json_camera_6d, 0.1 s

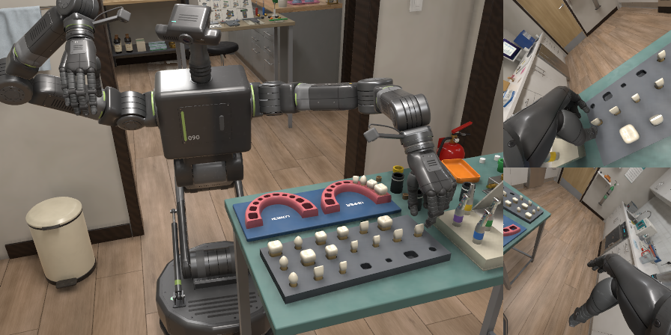R -360 -154 1019, 4 88 47, 15 46 -87, 96, tips 15 -12 123, 21 106 124, 4 106 125, -13 107 122, -28 104 102. L 360 104 941, 4 88 47, -30 -44 85, 18, tips 15 -24 124, 15 -70 125, 6 -44 74, -10 -40 66, -22 -39 59. Base. Camera 617, -4 -88 -47
{"right": {"position": [-0.360, -0.154, 1.019], "rotation": [0.987, -0.106, 0.117, 0.153, 0.462, -0.874], "gripper": 0.096, "thumb": [0.015, -0.012, 0.123], "index": [0.021, 0.106, 0.124], "middle": [0.004, 0.106, 0.125], "ring": [-0.013, 0.107, 0.122], "little": [-0.028, 0.104, 0.102]}, "left": {"position": [0.360, 0.104, 0.941], "rotation": [-0.953, 0.177, -0.247, -0.301, -0.441, 0.845], "gripper": 0.018, "thumb": [0.015, -0.024, 0.124], "index": [0.015, -0.070, 0.125], "middle": [0.006, -0.044, 0.074], "ring": [-0.010, -0.040, 0.066], "little": [-0.022, -0.039, 0.059]}, "base": [0.000, 0.000, 0.000]}

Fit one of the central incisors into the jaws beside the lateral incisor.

{"right": {"position": [-0.360, -0.154, 1.019], "rotation": [0.987, -0.106, 0.117, 0.153, 0.463, -0.873], "gripper": 0.096, "thumb": [0.015, -0.012, 0.123], "index": [0.021, 0.106, 0.124], "middle": [0.004, 0.106, 0.125], "ring": [-0.013, 0.107, 0.122], "little": [-0.028, 0.104, 0.102]}, "left": {"position": [0.361, 0.124, 0.953], "rotation": [-0.953, 0.177, -0.246, -0.301, -0.441, 0.846], "gripper": 0.013, "thumb": [0.015, -0.029, 0.124], "index": [0.015, -0.066, 0.125], "middle": [0.006, -0.044, 0.074], "ring": [-0.010, -0.040, 0.066], "little": [-0.021, -0.039, 0.059]}, "base": [0.000, 0.000, 0.000]}
